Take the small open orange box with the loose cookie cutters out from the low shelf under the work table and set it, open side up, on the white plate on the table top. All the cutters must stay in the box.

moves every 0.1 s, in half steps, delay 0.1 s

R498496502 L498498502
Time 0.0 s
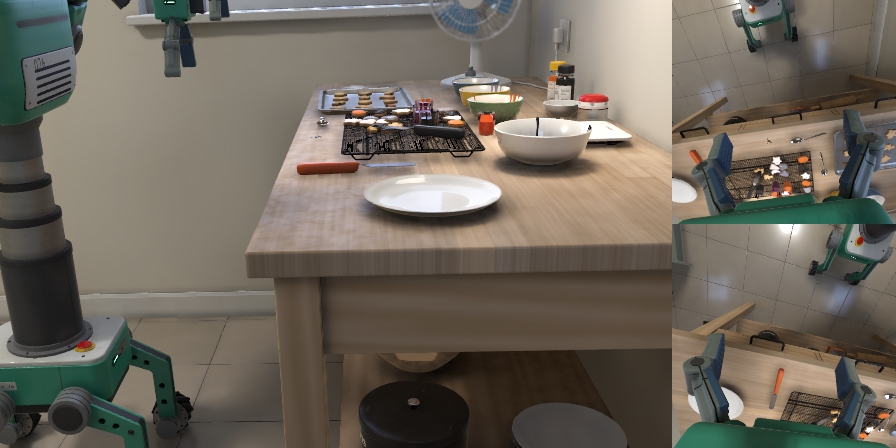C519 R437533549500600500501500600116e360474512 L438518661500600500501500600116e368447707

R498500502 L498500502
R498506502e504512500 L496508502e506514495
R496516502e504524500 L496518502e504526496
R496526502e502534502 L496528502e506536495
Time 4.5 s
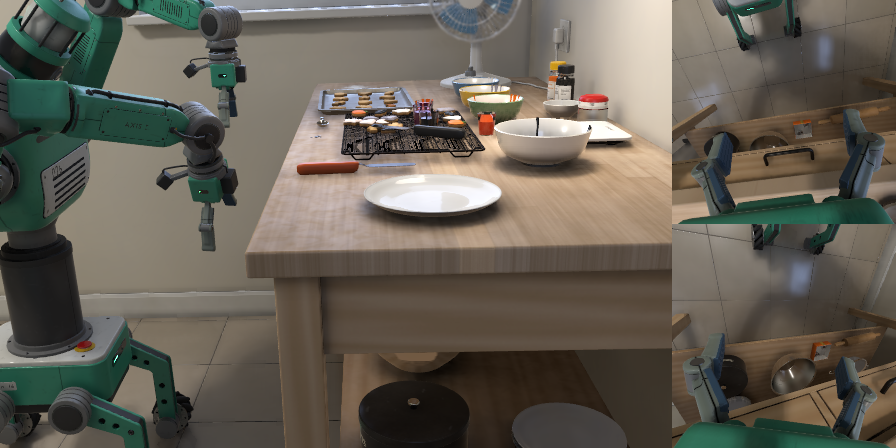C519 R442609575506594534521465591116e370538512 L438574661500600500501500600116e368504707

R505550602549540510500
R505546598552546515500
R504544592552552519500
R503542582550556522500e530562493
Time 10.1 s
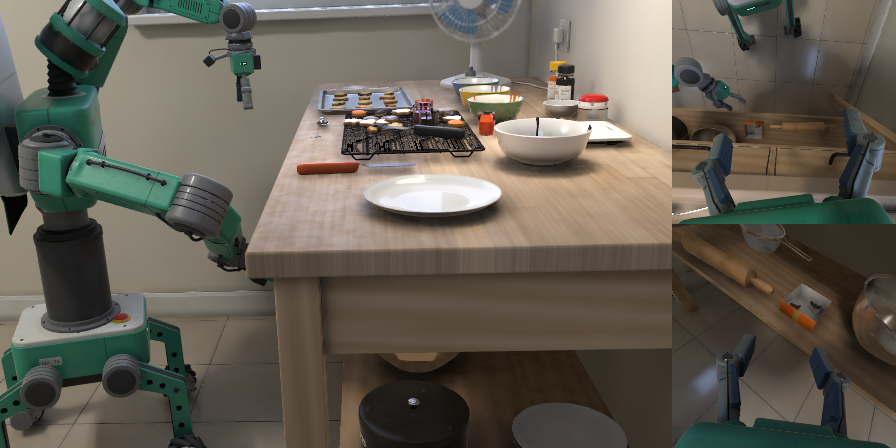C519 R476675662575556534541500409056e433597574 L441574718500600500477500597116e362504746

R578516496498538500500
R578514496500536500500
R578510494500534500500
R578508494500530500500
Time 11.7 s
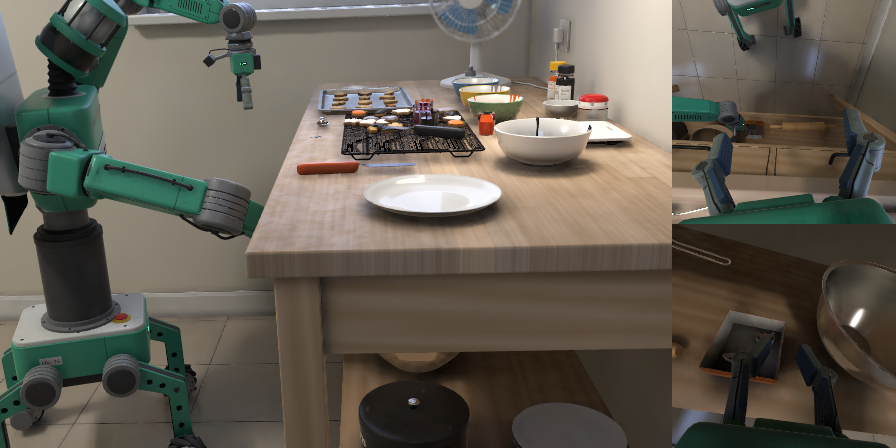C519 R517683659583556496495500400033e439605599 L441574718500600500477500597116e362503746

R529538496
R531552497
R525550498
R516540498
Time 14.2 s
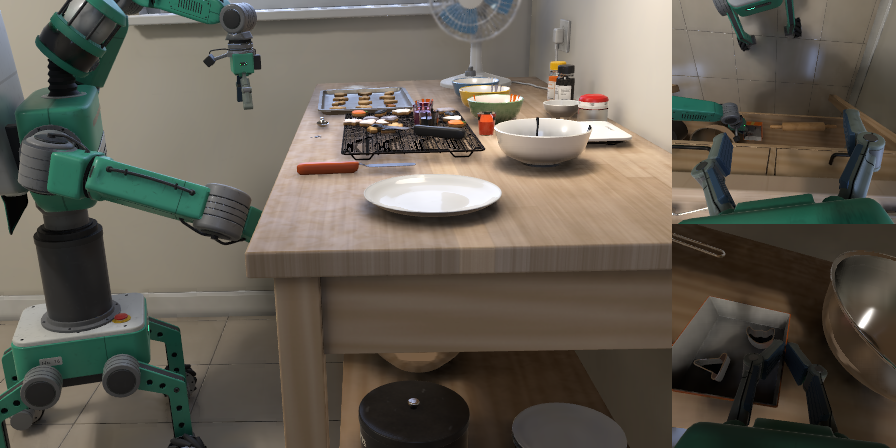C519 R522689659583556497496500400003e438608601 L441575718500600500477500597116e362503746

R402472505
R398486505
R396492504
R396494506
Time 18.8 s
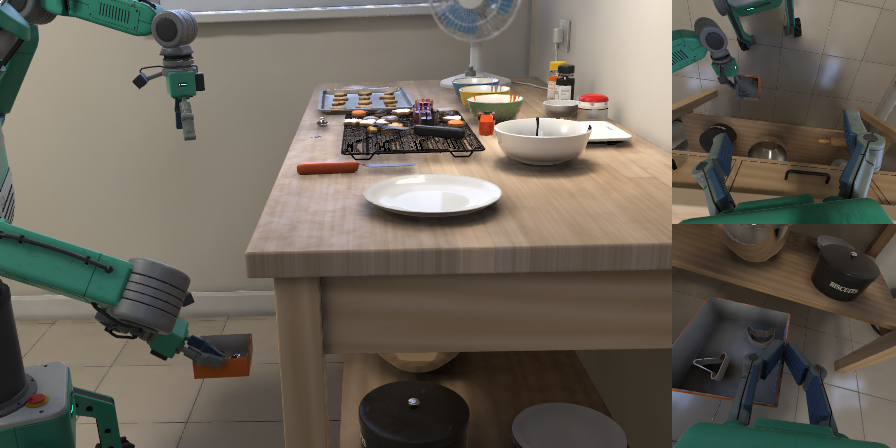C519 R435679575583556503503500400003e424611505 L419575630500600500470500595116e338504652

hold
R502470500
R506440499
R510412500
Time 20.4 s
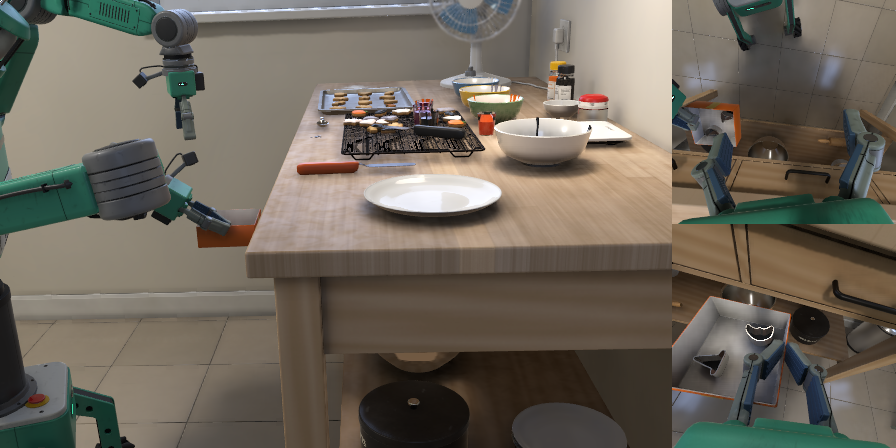C519 R444608574583556501501500400003e424562495 L419574630500600500470500595116e338503652

R508384500500502498500e473436485
R506386501500504498500e474442490
R504388501e465432492
R508388494500502500500e462438485
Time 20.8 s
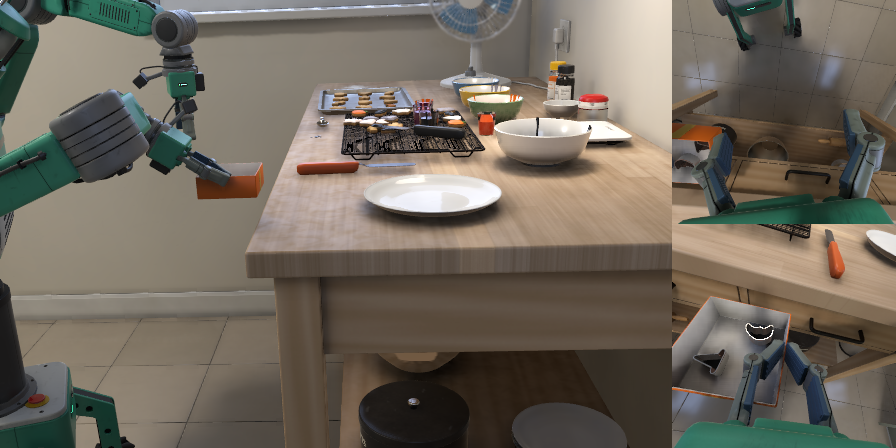C519 R446584573583556499499500400003e417546492 L419575630500600500470500595116e338504652

R514390483
R533408462500502498500
R552428444500502498500
R565448431
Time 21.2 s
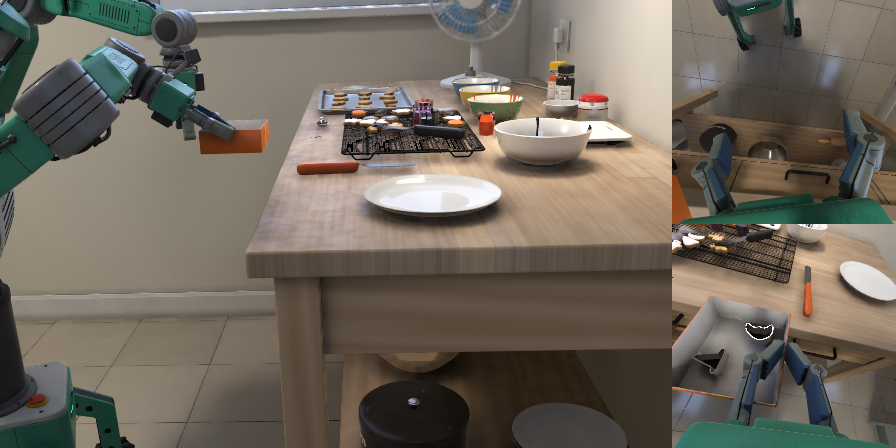C519 R451561568583556498497500400003e410536486 L419574630500600500470500595116e338504652

R570462426500502498500
R573476424
R573482422
R574488420
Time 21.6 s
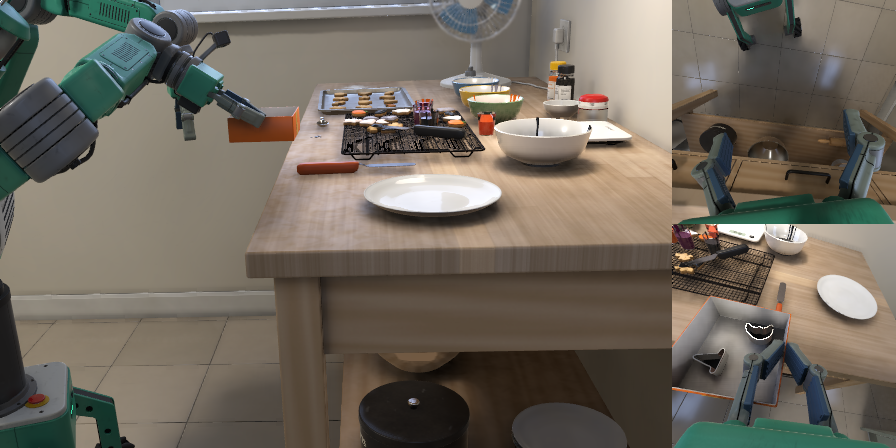C519 R465554553583556497496500400003e406540474 L419575630500600500470500595116e338504652

R573492422500502498500e494536462
R573496424e495534468
R575498423e494532472
R573500422
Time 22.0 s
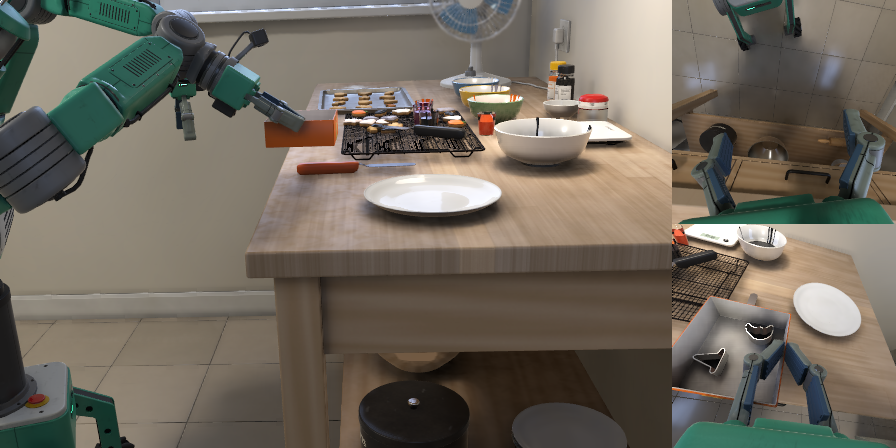C519 R482553536583556496495500400003e404547464 L419575630500600500470500595116e338503652

R573502422
R573502422
R573504422
R573506422
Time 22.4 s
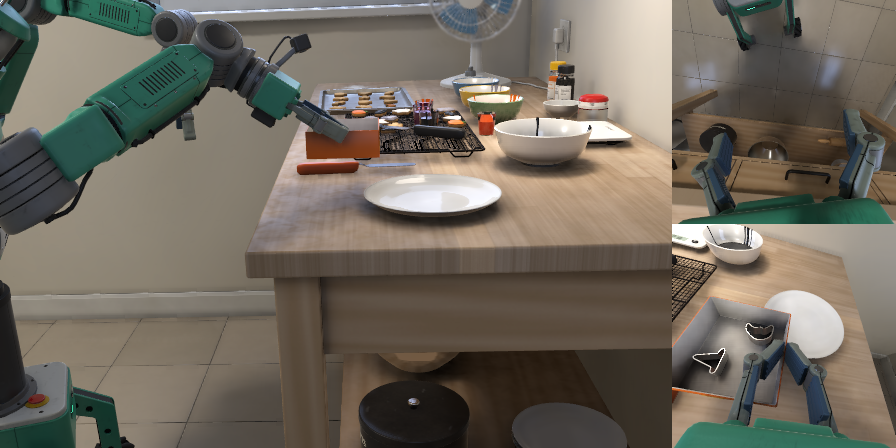C519 R499554518583556496496500400003e402552460 L419574630500600500470500595116e338504652

R571508424
R563508432
R554506445
R540500460
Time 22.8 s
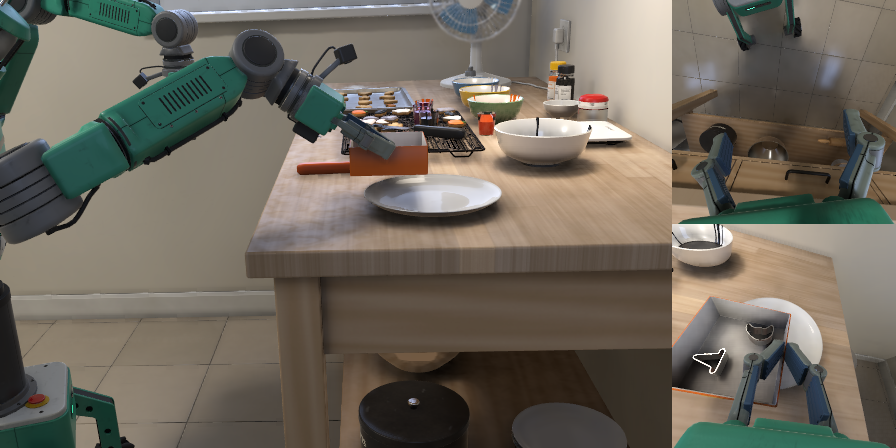C519 R515557501583556496496500400003e403555459 L419574630500600500470500595116e338504652

R527498473
R513498489
R503496497
hold
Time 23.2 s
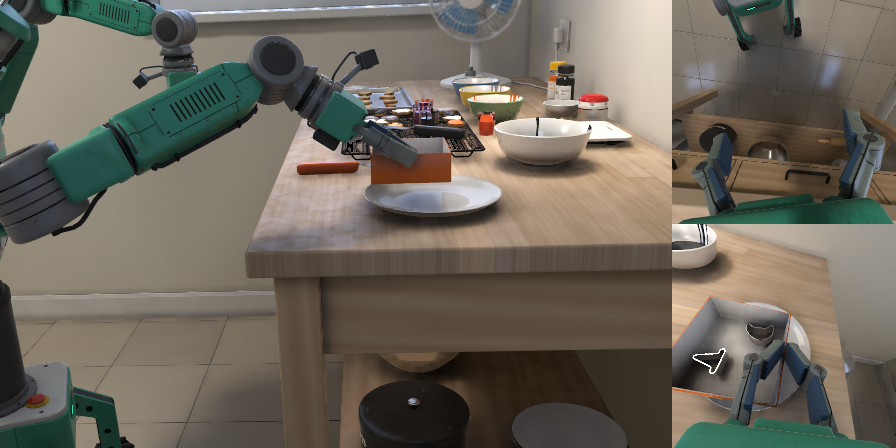C519 R522559494583556496496500400003e405556461 L419574630500600500470500595116e338504652

R498494502
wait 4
R495494503
hold
hold
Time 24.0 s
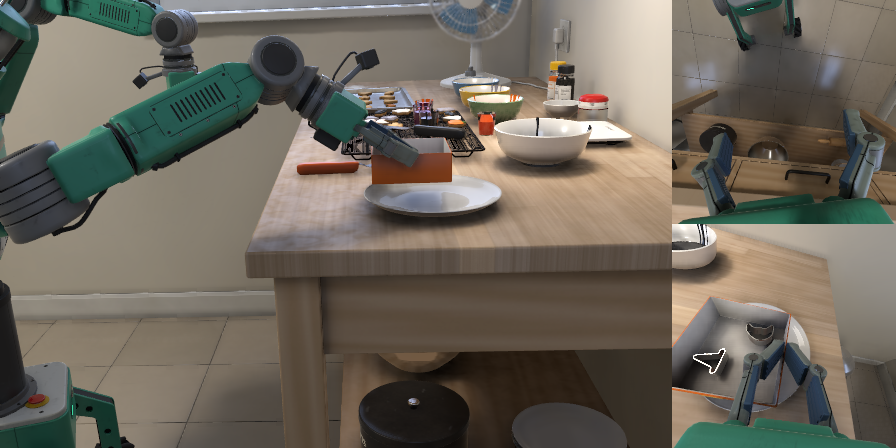C519 R522558494583556496496500400003e405556461 L419574630500600500470500595116e338504652

hold
R513500495
R529508488
R532520487
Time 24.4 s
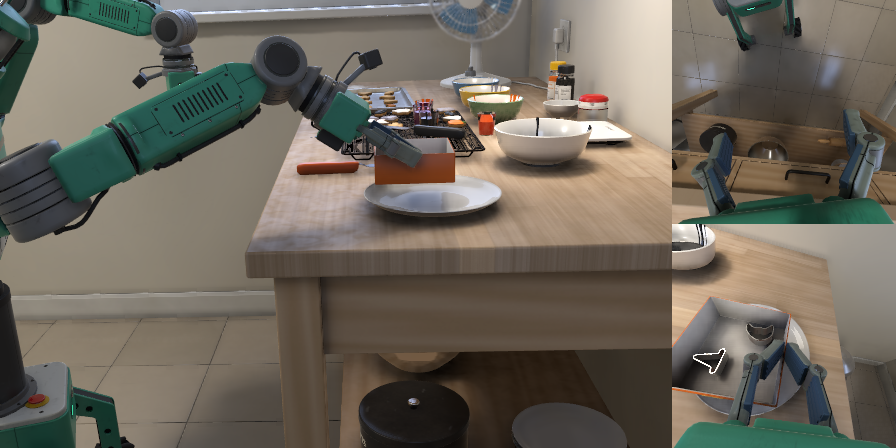C519 R524559493583556497496500400003e406556462 L419574630500600500470500595116e338504652

R525526489500500500500
R512522494
R502518498
R498510502
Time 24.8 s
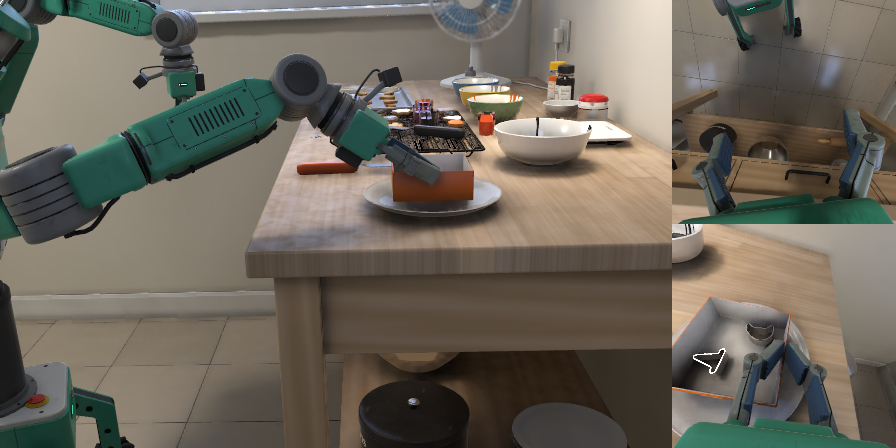C519 R529564491583556497496500400003e408558464 L419575630500600500470500595116e338504652

R496504501
hold
hold
R498496502
hold
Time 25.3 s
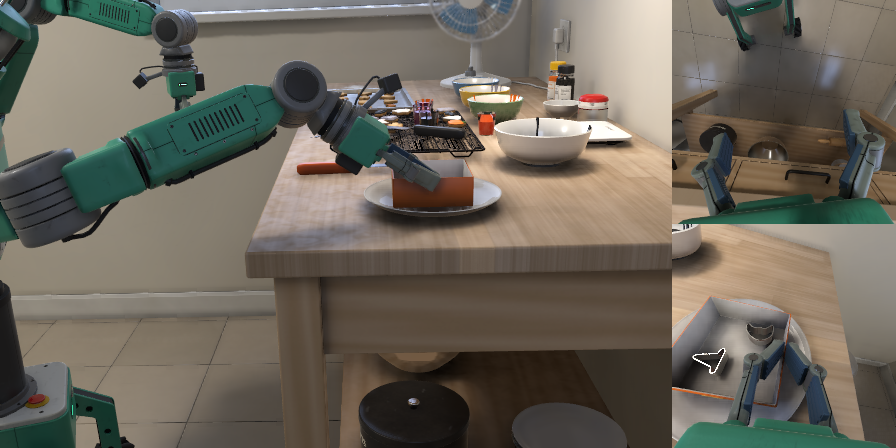C519 R529567491583556497496500400003e408558463 L419574630500600500470500595116e338504652

R497496503500500500512
hold
hold
hold
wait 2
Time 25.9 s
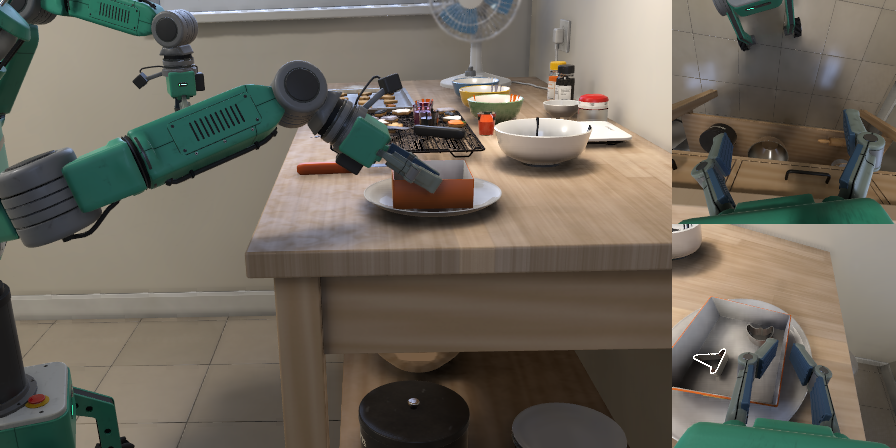C519 R529567491583556497496500400018e408558464 L419574630500600500470500595116e338504652

R496492499
R492476500
R481454502500500500540
R458430505498500500540e490486491
R433420505498500500540
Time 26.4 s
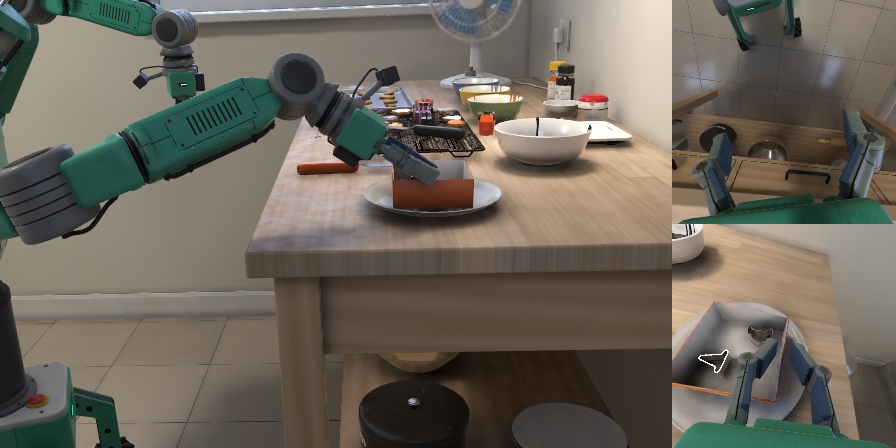C519 R528564491583556497496500400018e407557464 L419575630500600500470500595116e338504652

R413428505500500500540
R405442505500500500540
R417460504500500500540
R440476503500500502540
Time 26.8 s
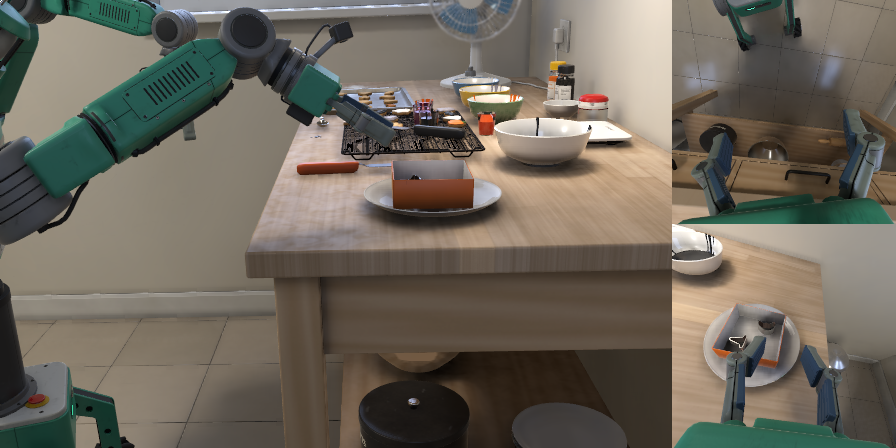C519 R511548492583556496496500400058e400554456 L419574630500600500470500595116e338503652

R467490503500500502540
R487496503502500502533
hold
R498496502500500500500
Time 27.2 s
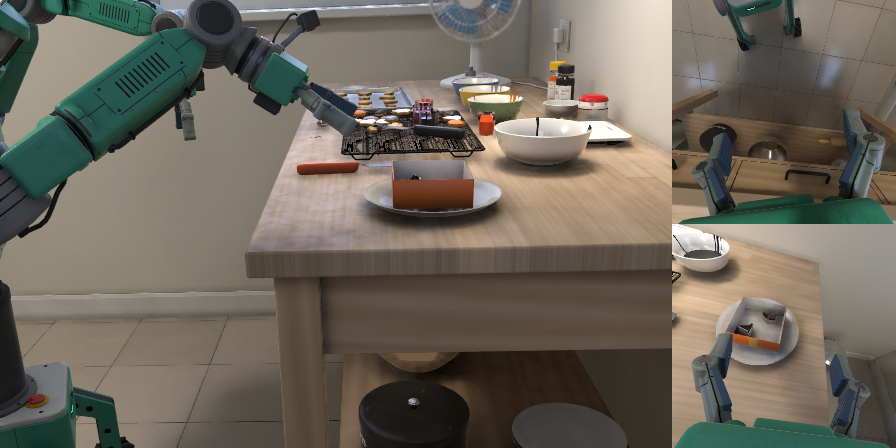C519 R503545493583556496496500400106e396554452 L419574630500600500470500595116e338503652

hold
hold
hold
hold
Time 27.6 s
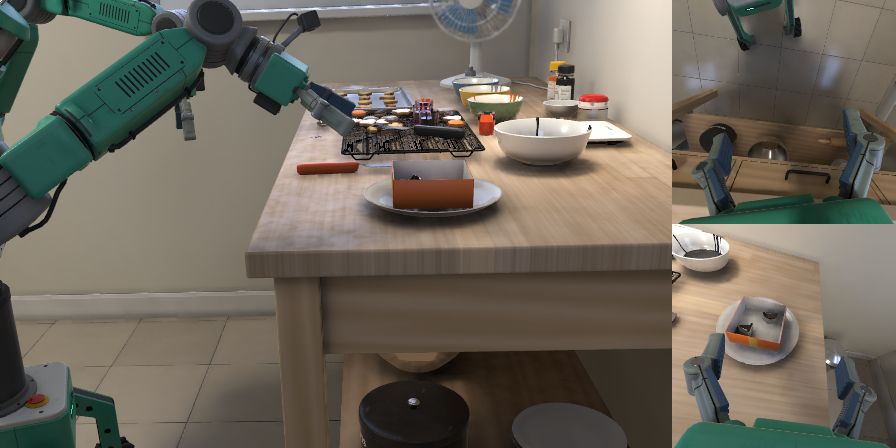C519 R503545493583556496496500400116e396554452 L419574630500600500470500595116e338503652

hold
hold
hold
hold
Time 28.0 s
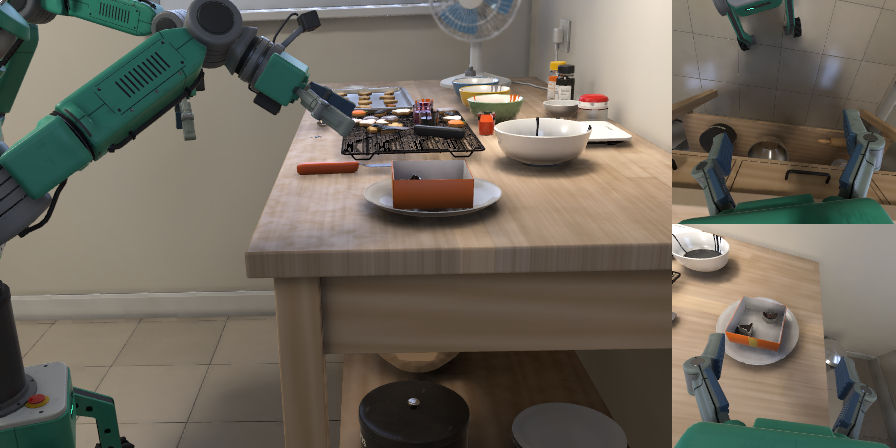C519 R503545493583556496496500400116e396554452 L419574630500600500470500595116e338503652

done
